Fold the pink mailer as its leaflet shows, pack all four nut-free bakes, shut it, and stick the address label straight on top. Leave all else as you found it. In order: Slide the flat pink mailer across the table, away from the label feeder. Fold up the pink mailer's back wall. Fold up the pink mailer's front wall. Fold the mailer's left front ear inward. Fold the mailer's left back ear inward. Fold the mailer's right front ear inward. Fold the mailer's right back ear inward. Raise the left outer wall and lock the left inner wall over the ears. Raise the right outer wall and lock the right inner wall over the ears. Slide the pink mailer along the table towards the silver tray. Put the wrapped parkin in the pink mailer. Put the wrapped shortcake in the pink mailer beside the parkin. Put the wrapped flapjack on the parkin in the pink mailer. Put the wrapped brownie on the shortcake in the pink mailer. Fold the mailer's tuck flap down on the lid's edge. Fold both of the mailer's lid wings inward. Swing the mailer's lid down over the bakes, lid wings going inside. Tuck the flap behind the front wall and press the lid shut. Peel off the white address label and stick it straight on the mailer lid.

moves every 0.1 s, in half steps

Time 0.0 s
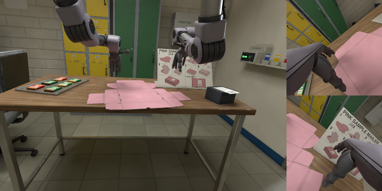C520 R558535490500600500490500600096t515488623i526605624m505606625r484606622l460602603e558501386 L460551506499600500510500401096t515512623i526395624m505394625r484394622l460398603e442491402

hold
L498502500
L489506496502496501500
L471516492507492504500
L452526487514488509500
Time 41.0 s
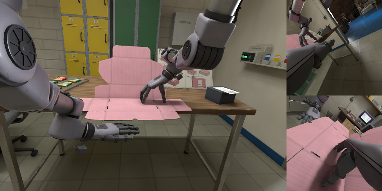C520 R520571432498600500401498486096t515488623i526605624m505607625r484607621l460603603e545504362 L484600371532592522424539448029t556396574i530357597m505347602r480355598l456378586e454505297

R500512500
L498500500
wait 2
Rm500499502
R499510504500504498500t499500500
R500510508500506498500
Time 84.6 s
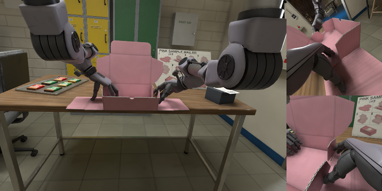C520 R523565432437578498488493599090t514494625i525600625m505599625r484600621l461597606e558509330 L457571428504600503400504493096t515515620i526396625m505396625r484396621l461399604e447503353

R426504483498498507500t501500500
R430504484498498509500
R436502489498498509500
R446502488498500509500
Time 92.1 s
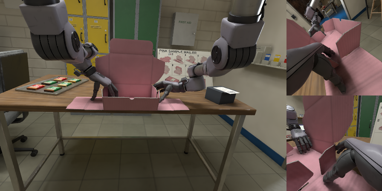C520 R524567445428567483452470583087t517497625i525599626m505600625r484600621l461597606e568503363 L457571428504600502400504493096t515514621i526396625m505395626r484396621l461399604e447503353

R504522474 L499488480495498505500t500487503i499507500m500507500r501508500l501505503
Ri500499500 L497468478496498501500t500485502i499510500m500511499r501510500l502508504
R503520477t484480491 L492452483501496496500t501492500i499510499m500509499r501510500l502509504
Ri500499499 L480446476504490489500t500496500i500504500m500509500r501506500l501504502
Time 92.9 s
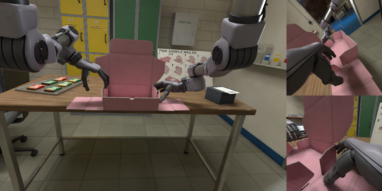C520 R524566444428567483453470583088t516496625i525599625m505600625r484600621l461597606e568503363 L449550418519597511405521479066t515492625i524413625m505410625r485411621l464415610e432508332

Rt485487493 L449456426516472463500
Rt485488494 L453500425516472463500
Rt486488495i500499501 L451540423516470463500
L447572424516470463500t500501500
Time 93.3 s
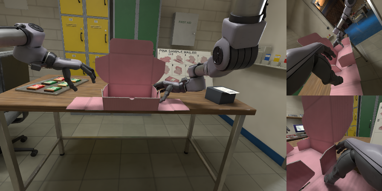C520 R524567443428567483453470583087t515498624i525600625m505600625r484600621l461597606e568503362 L440548404538588528419547465068t515494624i524412625m505411625r485411621l464415610e407499306

Rt486488495i500498501 L447586424514470466500
Ri500497501 L451590432514470466500
L461586441516470465500
L481566474517470467500
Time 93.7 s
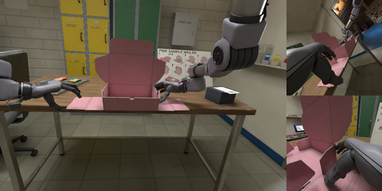C520 R524567443428567483453470583086t515498623i525600626m505600625r484600621l461597606e568503362 L430564392551573546441568457068t515495624i524412625m505411625r485411621l464415610e402495301

Ri500497500 L503548503515472470500
R503518487 L518528533511480477500
L522514548506486484500
L514506552502492491500
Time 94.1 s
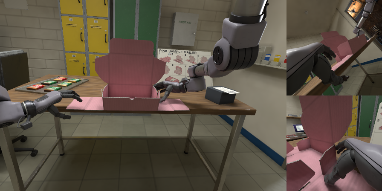C520 R524567443428567483453470583086t515498623i525598625m505600625r484600621l461597606e568503362 L432571398554559560461581456068t515495624i524412625m505412625r485411621l464415610e409501311

L503502547501496498500
L497502530
Rt487488496
Ri500499501
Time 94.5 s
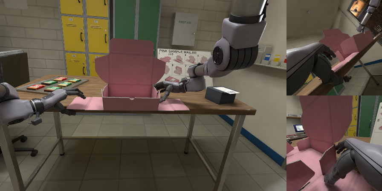C520 R524567443428567483453470583086t515498623i525598625m505600625r484600621l461597606e568503362 L432571405553558562463582456068t515495624i524412625m505412625r485411621l464415610e411502317

hold
Ri500499501
hold
Ri500499500 L501502496
L503502495
hold
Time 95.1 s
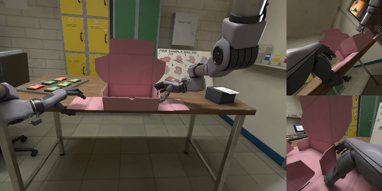C520 R524567443428567483453470583086t515498623i525599626m505600625r484600621l461597606e568503362 L432571405553558562463582456068t515495624i524412625m505412625r485411621l464415610e411502317

hold
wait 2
R503518487502500501500
R503518487502502501500
R503518487502502500500
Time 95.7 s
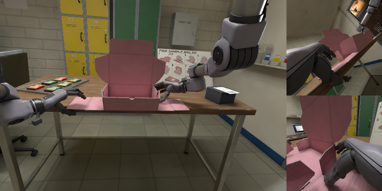C520 R524567443428567483453471584086t515498624i525599626m505600625r484600621l461597606e568503362 L433571405553558562463582456068t515495624i524412625m505412625r485411621l464415610e411502317

R503518485502502500500i500499500
hold
Rt488488496
R503516485
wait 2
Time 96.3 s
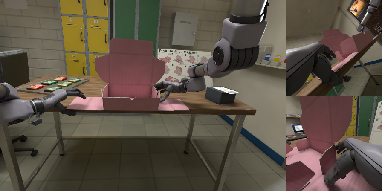C520 R524567443428567483454471584086t515498624i525599625m505600625r484600621l461597606e568504362 L433571405553558562463582456068t515495624i524412625m505412625r485411621l464415610e411502317

L502486501
R503518485 L506470507499502502500
L509456510498502507500
L512448507496500511500
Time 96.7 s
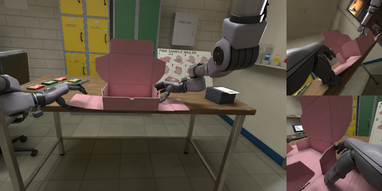C520 R524567443428567483454472584086t515498624i525599625m505600625r484600621l461597606e568503362 L434564407552560561460580455069t515496624i524412625m505412625r485411621l464415610e410501312

Rt489487496 L517442504495500515500
L525436502494500518500
L534436504494500518500
L540436503494500516500t500498500
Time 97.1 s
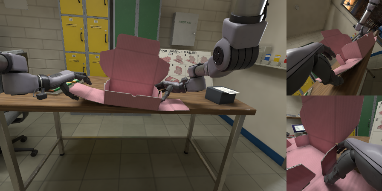C520 R524567443428567483454472584087t515498624i525599625m505600625r484600621l461597606e568503362 L439552408544569558450572451069t515496624i524412625m505412625r485411621l464415610e407498301

Ri500501500 L546440503493502514500
Ri500501500 L550446504493504512500
Ri500499500 L555452505494506510500
Ri500498500 L559460506496508507500
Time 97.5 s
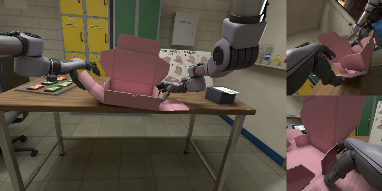C520 R524567443427567483454472584087t515498624i525600625m505600625r484600621l461597606e568503362 L449541410540575553443565450070t514496624i524412625m505412625r485411621l464415610e415500295

R500518484 L559468505495510503500t501496501
L559474505494512501500
L558480503496512501500
Ri500499501 L556486503498510500500
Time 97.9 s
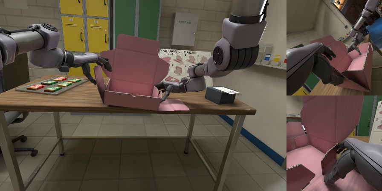C520 R524567443428567483454472584087t516498624i525599625m505600625r484600621l461597606e568503362 L461536411542577548438563453068t515495625i524412625m505412625r485411621l464415610e429504298

L554492502498510500500t501497500
L549494501498510499500
R502520483 L533496498t501497500
L512498497l499497499
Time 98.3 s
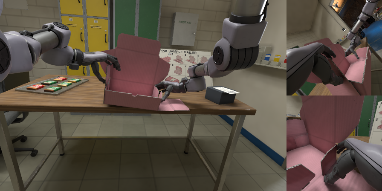C520 R524567444428567483454472584087t516497624i525599626m505600625r484600621l461597606e568503362 L469534412545578545436562455069t515495625i524412625m505412625r485411621l464415610e441507301

hold
L497502495t502496500l499496499
R500518484 L471508492500496500500
L444514489502490500500l499496499
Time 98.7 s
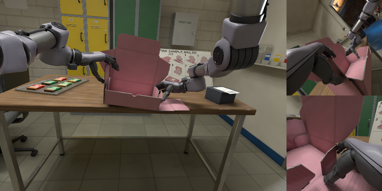C520 R524567444428567483454472584087t516497624i525599626m505600625r484600621l461597606e568503362 L465535412544578546437563454067t516493624i524412625m505412625r485411621l463411609e438506301

Ri500498500 L429518486502486500500l500499500
L433522487504486499500
L438526488504488499500t500499500l500501500
L438530488503490497500
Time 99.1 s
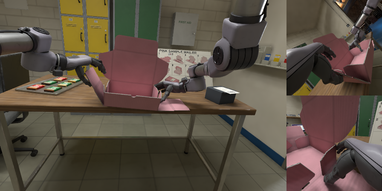C520 R524567444428567483454472584086t516497624i525598626m505600625r484600621l461597606e568503362 L451539410540576551442564451066t516492625i524412625m505412625r485411621l463412609e421502296

L436528489503492495500t499500500
Rt488488495i500500499 L429524488504496493500t499502500
L420516490502504489500
L410510493499510486500
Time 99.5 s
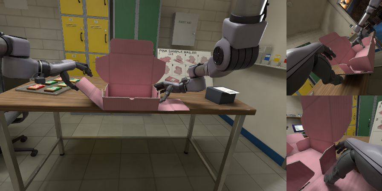C520 R524567443428567483454472584086t516498623i525599625m505600625r484600621l461597606e568503362 L436543409544572553446569451067t515494625i524412625m505411625r485411621l463412609e404495297

Rt487488496i500500501 L404506494499512486500
L408508493497512488500
Ri500500501 L419522495493512496500
L434538499487512505500
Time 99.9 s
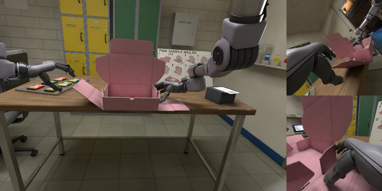C520 R524567443428567483454472584088t516497623i525600625m505600625r484600621l461597606e568503362 L418546408552571546446570454068t515494625i524412625m505412625r485411621l463412609e391489307

L453556501480512519500
L472568505474512529500
Ri500498500 L496570507468512538500
L513564509469510540500
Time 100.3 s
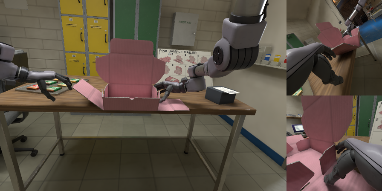C520 R524567443428567483454472584087t516497623i525599625m505600625r484600621l461597606e568503362 L414560410539588527429547448068t515494625i524412625m505412625r485411621l463412609e395493316

L512538507480504529500
L504516501
hold
hold
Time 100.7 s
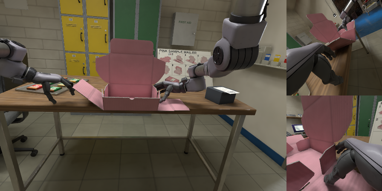C520 R524567443428567483454472584087t516497623i525599625m505600625r484600621l461597606e568503362 L414564410531593522424538446068t515494625i524412625m505412625r485411621l463411609e400497318

Ri500498501 L518482496498504490500t500502500i500498500m500498500r500499500l500498500
L534464498497506478500t500506500i500495500m500495500r500495500l499496499
L542456496500502475500t500509500i501492500m500491500r499492500l499493498
L545460491505494476500t500511500i501490500m500490500r499490500l498492497
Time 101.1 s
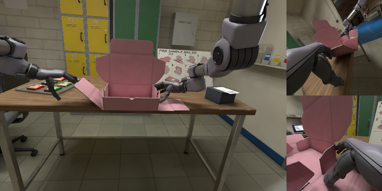C520 R524567444428567483454472584088t516497623i525599626m505600625r484600621l461597606e568503362 L421556410543588521429547448081t515501625i525405626m505405625r485405622l462407607e399497318

L552464484509486479500t500511499i501490500m500489500r499491500l498492496
Rt487489496 L553470481512482483500i500495500r499493500
L556478476515478484500i500496499r500495500
L560482475515474484500
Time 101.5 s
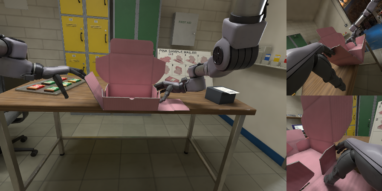C520 R524567444428567483454472584087t516497623i525599626m505600625r484600621l461597606e568503362 L433550408549580535443560444096t515510624i526398625m505396625r484396622l461399604e401496307

L563488473515472484500i500497499r500499500
L563492473513474487500i500498499
L565496470512474491500
L565498470511474493500i500498500
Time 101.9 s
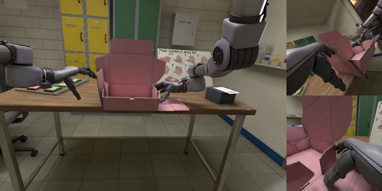C520 R524567444428567483454472584087t516497623i525599626m505600625r484600621l461597606e568503362 L446548404547572551460569440096t515510624i526396624m505396625r484395622l461399604e410497294

L564500468509474494500
L565502470507476494500
Ri500499500 L565504478507478496500
L565504489507480496500i500501500
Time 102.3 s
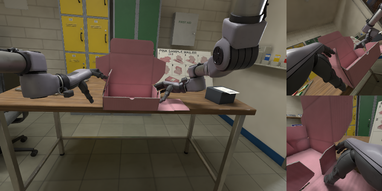C520 R524567443428567483454472584087t516497623i525599626m505600625r484600621l461597606e568503362 L459548400539567563473574438096t515511624i526395624m505396625r484395622l461399604e428498283

L565504497505484497500i500502500
Rt486489496i500499500 L563504504506488499500i500503500
L542504502504494499500i500503501
Li500503501
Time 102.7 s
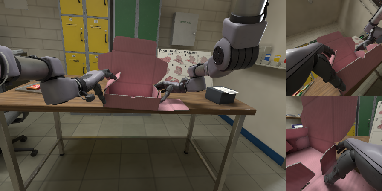C520 R524567443428567483454472584087t516497624i525599625m505600625r484600621l461597606e568503362 L469548401535564568479577439096t515511624i526398625m505396625r484395622l461399604e445499282

Li499505502
Li499505501
Li499505501
Li500504501
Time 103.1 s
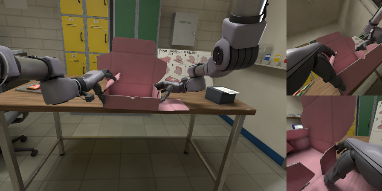C520 R524567443428567483454472584087t515497624i525598625m505600625r484600621l461597606e568503362 L468548401536564568479577439096t515511624i525402626m505396625r484395622l461399604e445499282

Li500503501
Li500503501r500501500l500499500
L503504505499504502500t500497501i500502500m500504500r500504500l500502501
L507506519497508503500t500493501i500504499m500507500r501507500l501505502
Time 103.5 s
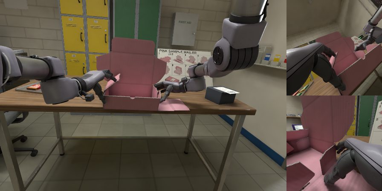C520 R524567443428567483454472584087t515497624i525599625m505600625r484600621l461597606e568503362 L469549402536564567478576439092t515509624i525406627m505398625r484398622l461401605e446500283

Ri500501500 L510504526493512504500t500490501i499506499m500510500r501510500l501507503
Ri500501500 L510504524489512505500t500491500i500505499m500511500r501511500l501505502
Ri500499500 L509506519485514508500t500503500i500501499m500505500r500505500l501505502
Ri500499500 L508508515480516511500i500502500m500505500r500505500
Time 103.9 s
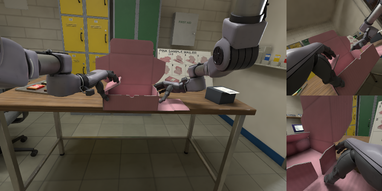C520 R524567443428567483454472584087t515497624i525599625m505600625r484600621l461597606e568503362 L471550407540571558469570436081t515505625i524410625m505408625r485409622l463411609e450502289

L509510510476518512500t500491501i500502500m500501500r500505500l501503501
L510512506473520515500t500486501r500503500l500501500
L509514502473522517500t500488501r500503500l500502500
L509514502474522519500t500494500
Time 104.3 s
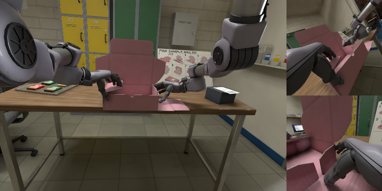C520 R524567443428567483454472584087t515497624i525599625m505600625r484600621l461597606e568503362 L472552408539584539453554430072t516497625i524412626m505410625r486413622l464414609e455505296

L509518502476518518500t500495500i500502500m500501500r500502500l500501500
L509524502477516516500l500501500
L506520499482512512500t499494500i500503500m500502500r500502500l500502500
Lt499493500i500504500m500503500r500502500
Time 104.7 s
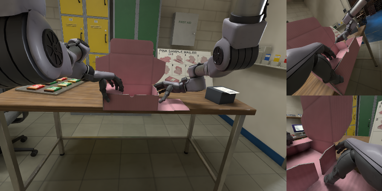C520 R524567443428567483454472584087t515497624i525599625m505600625r484600621l461597606e568503362 L473556408533592523441539429065t516493625i524414626m505411625r486414622l464415609e460506304

Lt499492500i500505500m500504500r500503500l500502500
Rt487488495 L501504496t499491499i500505500m500504500r500504500l501502500
Lt500489499i500505500m500505500r501506500l501503500
Li500504500
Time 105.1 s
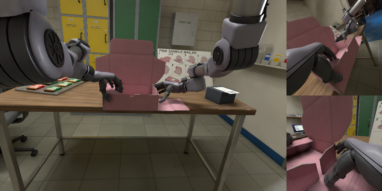C520 R524567443428567483454472584087t515497623i525599625m505600625r484600621l461597606e568503362 L473556408533592523441539429055t516488625i523421626m505416625r486416622l465419609e460506305

L499502496498500500500t499499501i500496501m500498500r500499501l499496500
Ri500500501 L497502495497502503500t499512501i501485501m500488500r499489501l497487498
L494502493497502503500t499520499i502480500m500483500r499485501l497485496
L494504493497502503500t499520498i502484499r499486499l498491497
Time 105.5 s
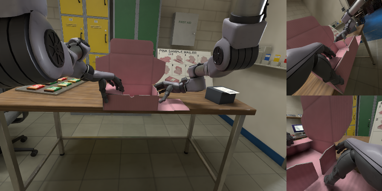C520 R524567443428567483454472584089t515497623i525601626m505600625r484600621l461597606e568503362 L472556407532592521440537429083t515501625i525404626m505403626r485404623l462406607e460506305

Rt487489496i500498500 L494504491497502503500t500511498m500493500r499489498l499495498
Ri500497500 L494502491495502503500t500503499m500496499r499492498l499496498
L494502491495502503500m500498500r500497500
Ri500498500 L494502493495502503500r500502500
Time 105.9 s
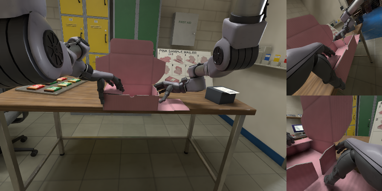C520 R524567443428567483454472584087t515497623i525599625m505600625r484600621l461597606e568503362 L471557406530594518438534429095t515508624i525399626m505395625r484396621l461403606e459506305

L492502494497506503500r500503501
L491502496497510505500m500503500
L490502500499520506500m500504500
L489500507501532506500r500502500
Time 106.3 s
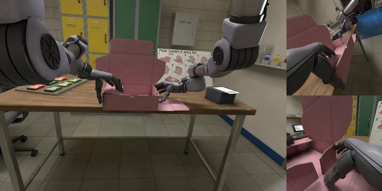C520 R524567443428567483454472584087t515497623i525599625m505600625r484600621l461597606e568503362 L469557407528595514430531436095t515508624i525399626m505397625r484398622l461403606e457507308

L486500511501542506500m500504501
L485500516502548508500
L485500516504550507500
L486500518504552507500r500499500
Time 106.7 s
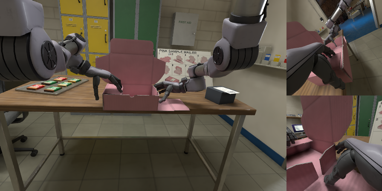C520 R524567443428567483454472584087t515497623i525599625m505600625r484600621l461597606e568503362 L466556411527596508411528464094t515508624i525399626m505399625r484399622l461403606e448509321

L485500516502550508500
L487498515502546508500
Ri500500501 L491500506501528506500
Lm500502500
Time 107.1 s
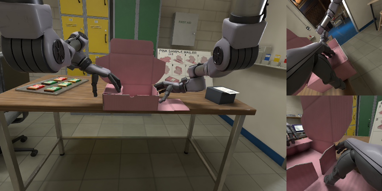C520 R524567443428567483454472584088t515497623i525600626m505600625r484600621l461597606e568503362 L464556414524597502404524490094t515508624i525399626m505399626r484399622l461403606e445508335

L501502494
Ri500498500
L501502496500500500500
Ri500498500 Lt500496501i500501500m500502500r500502500l500502501
L503504497t500493501i500505500m500505500r500505500l501505502
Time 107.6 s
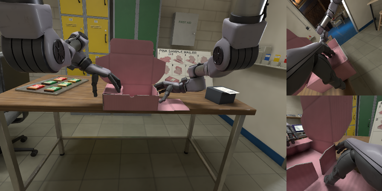C520 R524567443428567483454472584087t515497623i525599626m505600625r484600621l461597606e568503362 L464556413524597503404525490093t515507624i525399626m505399625r484399622l461403606e445508335

Ri500499500 L506504501
L509504502t500496500i500504500m500505500r500505500
R503518485 L507504504499500502500t500497500i500504500m500505500r500505500l500502501
L509506502t500497500i500504500m500505500r500505500l501505502
